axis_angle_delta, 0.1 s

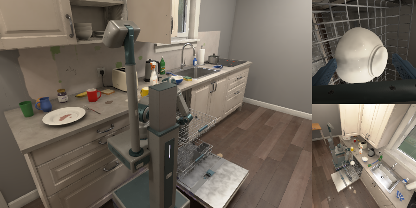R 214 -462 625, 76 5 -64, 64 3 76, 110. Base. Camera -805 620 1508, 69 -60 -40, -66 -75 -1

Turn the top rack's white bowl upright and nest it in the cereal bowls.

position: -0.1 -0.1 -0.7; rotation: -0.45 -0.71 -0.54 0.1; gripper: 11.0
base: 0.0 0.0 0.0
